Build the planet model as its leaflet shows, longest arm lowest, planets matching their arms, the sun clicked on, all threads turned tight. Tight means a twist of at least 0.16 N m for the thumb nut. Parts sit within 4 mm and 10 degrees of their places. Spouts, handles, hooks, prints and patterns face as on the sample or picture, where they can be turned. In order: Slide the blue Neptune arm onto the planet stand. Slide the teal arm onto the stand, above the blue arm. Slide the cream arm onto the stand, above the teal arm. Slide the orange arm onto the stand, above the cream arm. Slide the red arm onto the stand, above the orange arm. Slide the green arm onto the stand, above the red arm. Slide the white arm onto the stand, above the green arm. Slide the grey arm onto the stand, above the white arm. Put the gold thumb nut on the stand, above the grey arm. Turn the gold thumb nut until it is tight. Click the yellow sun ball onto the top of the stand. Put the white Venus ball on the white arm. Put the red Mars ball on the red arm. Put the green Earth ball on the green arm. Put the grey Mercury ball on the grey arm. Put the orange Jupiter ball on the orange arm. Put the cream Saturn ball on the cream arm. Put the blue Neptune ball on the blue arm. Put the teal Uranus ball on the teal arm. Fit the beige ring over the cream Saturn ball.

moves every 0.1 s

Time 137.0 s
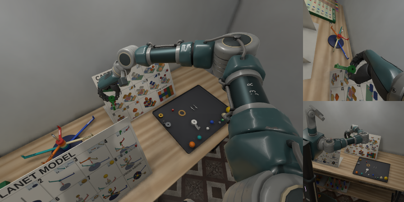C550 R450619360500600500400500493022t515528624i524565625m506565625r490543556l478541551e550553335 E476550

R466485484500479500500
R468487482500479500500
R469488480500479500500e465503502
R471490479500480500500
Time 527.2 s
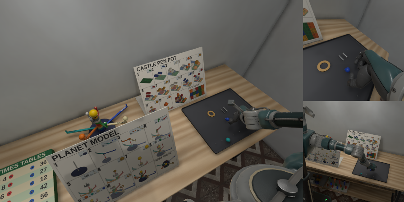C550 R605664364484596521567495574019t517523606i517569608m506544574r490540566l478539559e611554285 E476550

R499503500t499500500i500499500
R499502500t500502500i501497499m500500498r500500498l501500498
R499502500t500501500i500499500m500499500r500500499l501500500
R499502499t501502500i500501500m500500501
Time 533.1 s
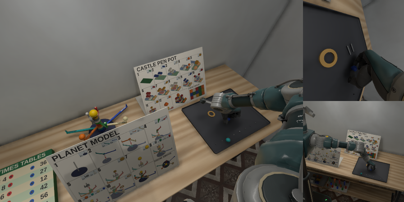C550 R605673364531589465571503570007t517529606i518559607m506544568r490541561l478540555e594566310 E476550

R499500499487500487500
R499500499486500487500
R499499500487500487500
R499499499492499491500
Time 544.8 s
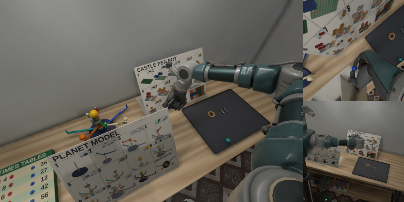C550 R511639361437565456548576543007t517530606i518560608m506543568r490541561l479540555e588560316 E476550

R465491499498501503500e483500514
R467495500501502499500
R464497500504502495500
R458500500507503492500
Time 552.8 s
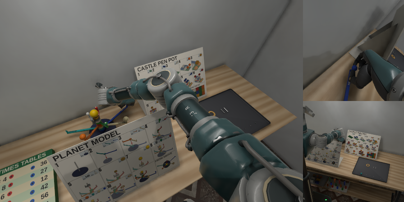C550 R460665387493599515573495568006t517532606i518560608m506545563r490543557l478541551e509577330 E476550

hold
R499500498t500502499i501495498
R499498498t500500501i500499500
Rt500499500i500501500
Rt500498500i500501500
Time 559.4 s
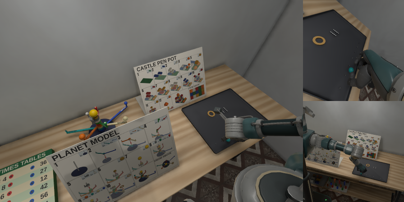C550 R593666336495600504590503544017t517525606i517569608m506543574r490540566l478539560e611555284 E476550

R509502495
R504501498501500498500
hold
R499499500
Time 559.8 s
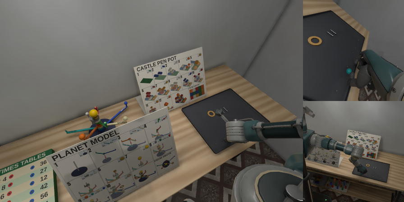C550 R595666335497600506590500544017t517525606i517569608m506543574r490540566l478539560e611555284 E476550

hold
R499499499
hold
R498502499
R496506498
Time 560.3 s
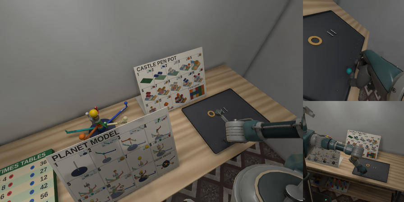C550 R594667335497600506590500544017t517525606i517569608m506543574r490540566l478539560e611555284 E476550

R496509498
R496510498
R497509499
R498508499
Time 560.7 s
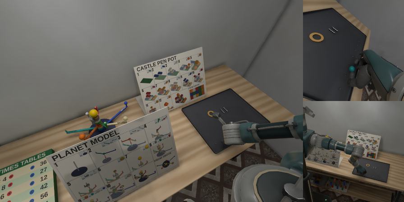C550 R593671335497600506590500544017t517525606i517569608m506543574r490540566l478539560e610557288 E476550

R499508499
R500507499
R499506499
hold
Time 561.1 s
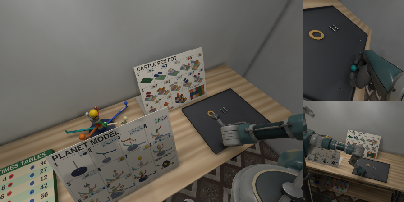C550 R593674335497600506590500544017t517525606i517569608m506543574r490540566l478539560e609558290 E476550

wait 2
R500500499
R500501499
R499502499
R499502499
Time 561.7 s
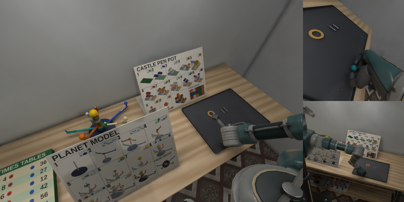C550 R593674335497600506590500544017t517525606i517569608m506543574r490540566l478539560e608559291 E476550

hold
hold
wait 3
R499500500
hold
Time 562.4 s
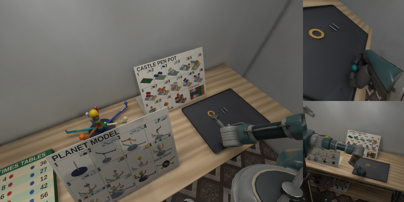C550 R593675335497600506590500544017t517525606i517569608m506543574r490540566l478539560e608559291 E476550

hold
hold
Rt500503500i500497500
R500499500t501505500i501495500
hold
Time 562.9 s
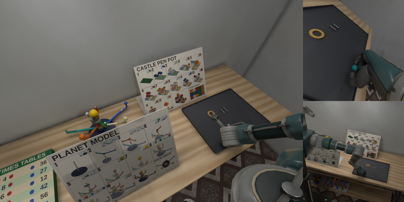C550 R593675335497600506590500544013t517527606i517567608m506543574r490540566l478539560e608559291 E476550

Rt500503500i500495500
Ri500495500
Rt500501500
Rt500498500i500499500
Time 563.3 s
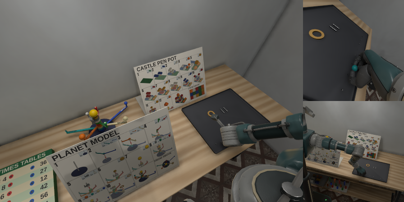C550 R593675335497600506590500544008t517529607i518562608m506543574r490540566l478539560e608559291 E476550

Rt500500499i500499499m500500498r500500498l501500498
Rm500500497r500500497
Rt500503499i500497499m500500497l501500497
Rm500500497r500500497
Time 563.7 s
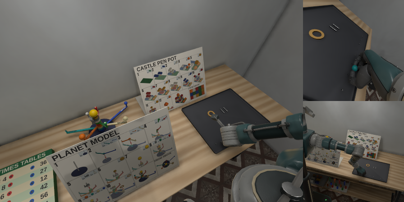C550 R593675335497600506590500544008t517530606i518561608m506543571r490540563l479539557e608559291 E476550

Rm500500497r500501498l500501498
hold
Rr499501499
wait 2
R499495499
R498491499
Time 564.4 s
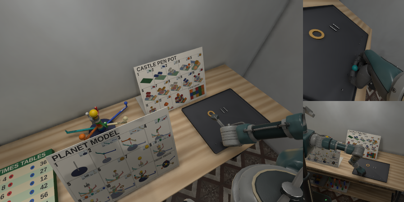C550 R593674335497600506590500544007t517530606i518561608m506543569r490541561l479540555e608559291 E476550

R497489501
R496489503
R492488507500499501500
R488488511500498502500
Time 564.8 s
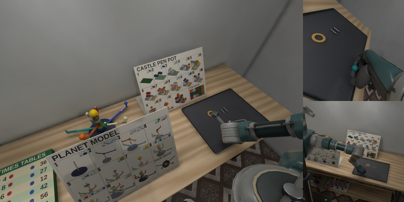C550 R591670337497600506590500544007t517530606i518561608m506543569r490541561l479540555e609557289 E476550

R485491514499498503500
R483494514498497503500
R481495516498497504500
R481496516498497504500
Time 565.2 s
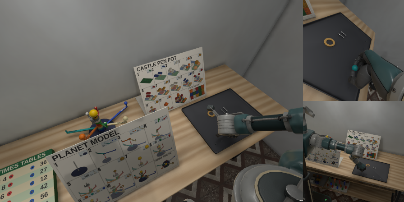C550 R585667343492600503588505548007t517530606i518561608m506543569r490541561l479540555e609557290 E476550

R484497514498497504500
R487498510498498503500
R492498506499499502500
hold
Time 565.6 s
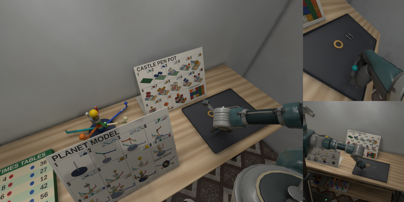C550 R579666347488599500586510550007t517530606i518561608m506543569r490541561l479540555e607558293 E476550

hold
hold
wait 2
R500500498
R501500498
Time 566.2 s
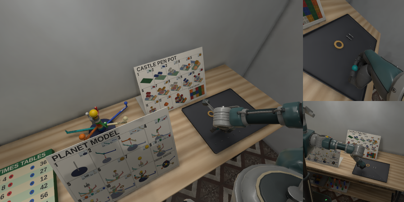C550 R579666347487599501586511550007t517530606i518561608m506543569r490541561l479540555e607558293 E476550

hold
hold
hold
R491496500499499501500
R482493501497499503500
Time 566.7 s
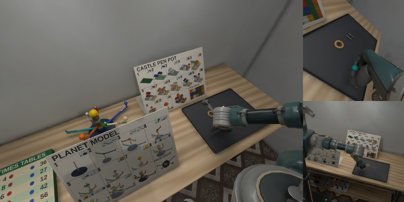C550 R578666348486599500585512551007t517530606i518561608m506543569r490541561l479540555e607558293 E476550

R469490503494498506500
R462487504491498507500
R455485505490497508500
R453485505490497508500
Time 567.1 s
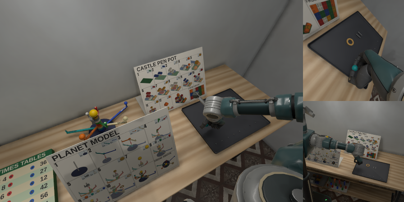C550 R562661349477597488582526551007t517531606i518561608m506543569r490541561l479540555e605559297 E476550

R453485505489496509500
R454485505489497509500
R454484505489497509500e483501522
R454485505490497508500e482499523
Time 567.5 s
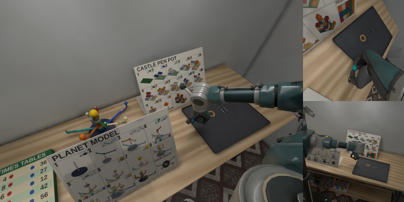C550 R543655351467590472576543549007t517531606i518561608m506543569r490541561l479540555e599561305 E476550

R453485505490496508500
R455486505490497508500
R459486505491497507500
R463488504492497506500
